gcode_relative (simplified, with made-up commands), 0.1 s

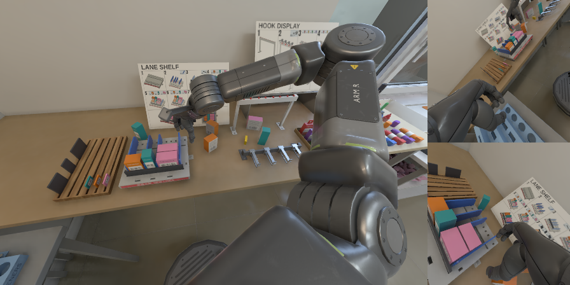R 446 -194 142, 0 2 -100, 100 5 0, 66, tips 15 6 124, 24 88 125, 6 88 125, -10 40 66, -22 39 60. L 304 400 208, 0 -1 -100, -70 71 0, 16, tips 14 -31 124, 24 -62 125, 6 -62 125, -10 -40 66, -22 -39 60. Base. Head -36 45. Camera 85 -47 509, 53 -42 -74, -58 -81 3

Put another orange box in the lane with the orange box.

T1 G91 G1 X-1.4 Y-8.7 Z-1.2 A0.0 B-0.1 C-7.7 S67.5
T2 G91 G1 X0.0 Y0.0 Z0.0 A0.0 B0.0 C0.0 S16.1
